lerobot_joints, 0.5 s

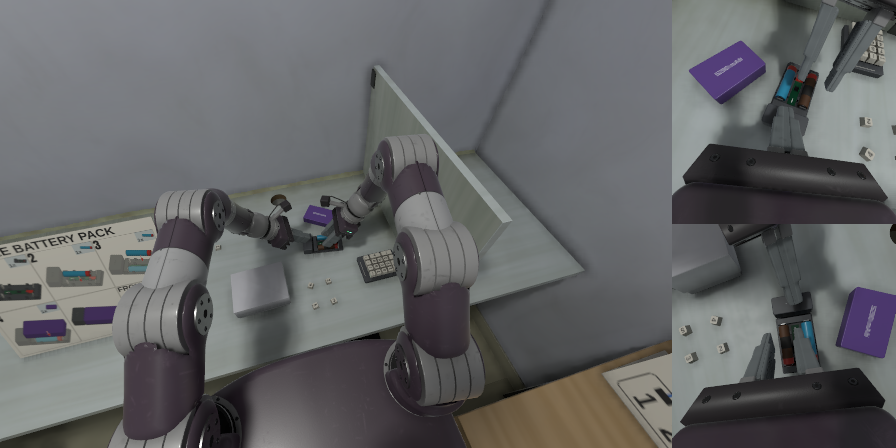R joints 8 43 23 87 56 41 42, 496 -124 60, 8 54 -84, 99 -14 1, 29. L joints -10 59 14 77 75 46 41, 528 -56 43, 6 -72 -69, -100 -7 -1, 0. Torso joints 648. Base. Camera 12 -20 767, 59 -16 -79, -26 -96 0
{"right_j1.pos": 7.5, "right_j2.pos": 42.9, "right_j3.pos": 22.5, "right_j4.pos": 87.4, "right_j5.pos": 55.8, "right_j6.pos": 41.3, "right_j7.pos": 42.5, "right_grip.pos": 31, "left_j1.pos": -10.5, "left_j2.pos": 59.1, "left_j3.pos": 14.5, "left_j4.pos": 76.6, "left_j5.pos": 75.3, "left_j6.pos": 46.2, "left_j7.pos": 41.3, "left_grip.pos": 0, "t1.pos": 648.5, "forward.pos": 0.0, "left.pos": 0.0, "turn_left.pos": 0.0}

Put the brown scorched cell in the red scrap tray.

{"right_j1.pos": 7.2, "right_j2.pos": 44.8, "right_j3.pos": 23.0, "right_j4.pos": 86.2, "right_j5.pos": 56.6, "right_j6.pos": 40.3, "right_j7.pos": 42.1, "right_grip.pos": 31, "left_j1.pos": -10.9, "left_j2.pos": 60.3, "left_j3.pos": 14.5, "left_j4.pos": 76.0, "left_j5.pos": 74.8, "left_j6.pos": 45.3, "left_j7.pos": 42.0, "left_grip.pos": 0, "t1.pos": 647.5, "forward.pos": 0.0, "left.pos": -0.1, "turn_left.pos": 0.0}
